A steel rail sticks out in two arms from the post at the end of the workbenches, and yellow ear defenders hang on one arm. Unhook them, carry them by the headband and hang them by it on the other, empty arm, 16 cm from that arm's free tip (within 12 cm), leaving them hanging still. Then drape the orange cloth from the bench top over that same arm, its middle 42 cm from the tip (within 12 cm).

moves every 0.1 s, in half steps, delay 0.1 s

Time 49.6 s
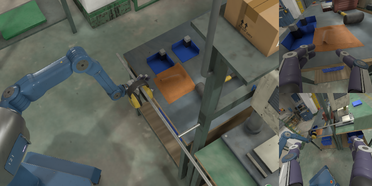C559 R437770297558543569560535428126t500425646i512574647m488574647e320736280 L495896492581540542538518409054t500536645i512465647m488465647e409798467

L527490501501502498500
hold
hold
hold
hold
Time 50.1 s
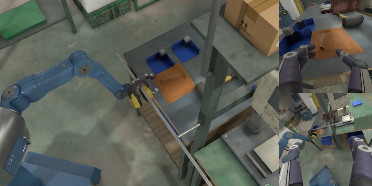C559 R437770297558543569560535428126t500425646i512574647m488574647e320736280 L498896492582540541537518409054t500536645i512465647m488465647e410799465

hold
L497496503
L499496504
L496496505
hold
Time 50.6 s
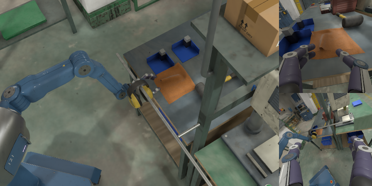C559 R437770297558543569560535428126t500425646i512574647m488574647e320736280 L499896492582540541537518409054t500536645i512465647m488465647e410799465

hold
L498502508495500509500
L503508511491500518500
L508510515489500526500
L508512515488502528500
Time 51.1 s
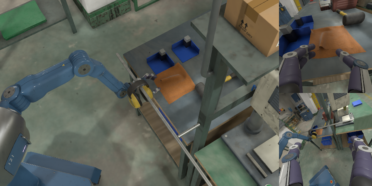C559 R437770297558543569560535428126t500425646i512574647m488574647e320736280 L499898493579548539536517408054t500536645i512465647m488465647e410798466

L506512514489502526500
L505512514490500522500
L503514513494500513500
L503516511
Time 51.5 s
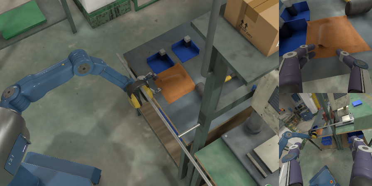C559 R437770297558543569560535428126t500425646i512574647m488574647e320736280 L502902495569563534532515407054t500536645i512465647m488465647e410799465

L501516513
L499514512
L495510511
hold
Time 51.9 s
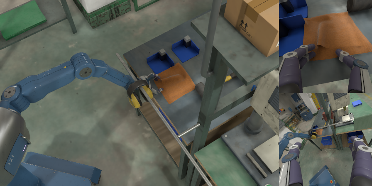C559 R436770297558543569560535428126t500425646i512574647m488574647e320736280 L504904496570564533532514406053t500535645i512465647m488465647e411803463

Lt500501501
hold
Lt500496501i500505500m500505500
L492508512501498502500
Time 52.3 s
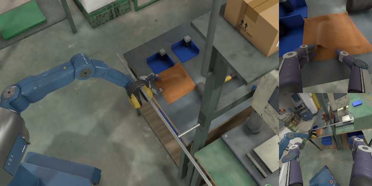C559 R436770297558543569560535428126t500425646i512574647m488574647e320736280 L504904495570564533531514406051t500534645i512466647m488466647e411802463

L492506512501496502500t500496500i500505500m500505500
Lt500495500i500505500m500505500
L491506512505500504500t500495500i500505500m500505500
L491506512507502504500t500495500i500505500m500505500
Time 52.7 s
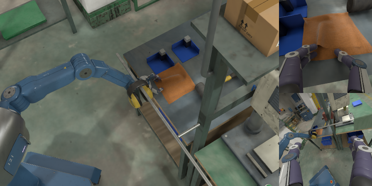C559 R437770297558543569560535428126t500425646i512574647m488574647e320736280 L504904496569564533532513406043t500531645i512471647m488470647e411802463

L491506512507502504500t500495500i500505500m500505500
L489506511507502504500t500495500i500505500m500505500
L489506511507504504500t500495500i500505500m500505500
L489506511507504504500t500495500i500505500m500505500
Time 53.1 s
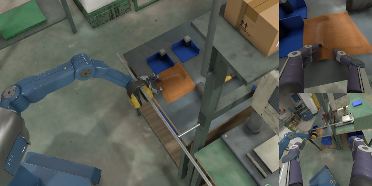C559 R437770297558543569560535428126t500425646i512574647m488574647e320736280 L504904496569564533530517406032t500526645i512477647m488476647e411802463

L489506511509504505500t500495500i500505500m500505500
R498498501 L489506511509504505500t500495500i500505500m500505500
L491506510509506507500t500496500i500505500m500505500
L491506510511508507500t500496500i500505500m500505500
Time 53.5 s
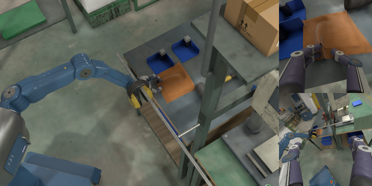C559 R437770297558543569560535428126t500425646i512574647m488574647e320736280 L504904496570563533526521406021t500521645i512483647m488482647e411802463

L489506509512508508500t500496501i500505500m500505500
L489506511511506505500t500496501i500506500m500505500
L489506511509504505500t500496501i500506500m500505500
Lt500496500i500506500m500505500
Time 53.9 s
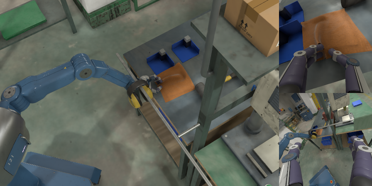C559 R437770297558543569560535428126t500425646i512574647m488574647e320736280 L504904496570563534519529406008t500514645i512490647m488488647e411802463

L491506510503500503500t500495500i500506500m500506500
L491506510501500502500t500495500i500506500
Lt500495500i500506500m500506500
L492508508t500495500i500505499m500507499
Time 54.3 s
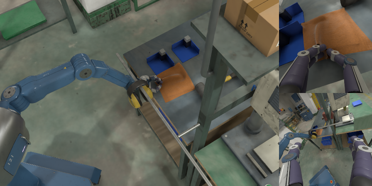C559 R436770297558543569560535428126t500425646i512574647m488574647e320736280 L504904496569564534518530406000t500510645i512496647m488490648e411802463

Lt500495500m500507499
Lt500495500m500508499
L492506508t500494500
L484496504498498499500m500509498
